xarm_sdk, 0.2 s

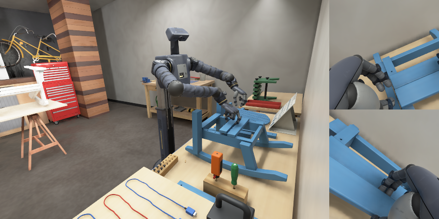R 566 -86 232, 1 0 -100, 100 3 1, 41, tips 15 17 125, 24 72 125, 6 72 125, -10 43 56, -22 42 51. L 550 81 306, 0 -34 -94, -100 -3 1, 17, tips 15 -31 124, 24 -62 125, 6 -63 125, -10 -40 66, -21 -39 60. Base. Camera 915 -1109 664, -65 70 -30, 75 66 -7
right.set_servo_cartesian([566.0, -85.7, 232.2, 179.6, 0.2, 91.5])
right.set_gripper_position(359)
right.move_thumb(15.0, 16.8, 124.5)
right.move_index(23.6, 72.3, 125.4)
right.move_middle(5.8, 72.4, 125.3)
right.move_ring(-9.9, 43.1, 56.1)
right.move_little(-21.9, 42.1, 51.0)
left.set_servo_cartesian([550.4, 81.4, 306.4, 179.6, -19.8, -88.2])
left.set_gripper_position(150)
left.move_thumb(15.3, -30.7, 124.4)
left.move_index(23.5, -62.4, 125.1)
left.move_middle(5.9, -62.8, 125.0)
left.move_ring(-9.9, -40.3, 66.3)
left.move_little(-21.4, -39.0, 59.7)
base.move(0.0, 0.0, 0.0)

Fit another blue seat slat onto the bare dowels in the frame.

right.set_servo_cartesian([566.1, -85.6, 232.2, 179.1, -0.3, 92.0])
right.set_gripper_position(229)
right.move_thumb(16.5, 39.2, 120.3)
right.move_index(22.7, 62.6, 123.3)
right.move_middle(6.1, 61.0, 122.2)
right.move_ring(-10.1, 42.5, 56.0)
right.move_little(-21.4, 41.7, 51.3)
left.set_servo_cartesian([550.5, 81.3, 306.3, 179.6, -19.8, -88.3])
left.set_gripper_position(154)
left.move_thumb(15.4, -30.6, 124.3)
left.move_index(23.6, -62.6, 125.1)
left.move_middle(5.9, -63.0, 125.1)
left.move_ring(-9.9, -40.3, 66.6)
left.move_little(-21.2, -39.0, 60.1)
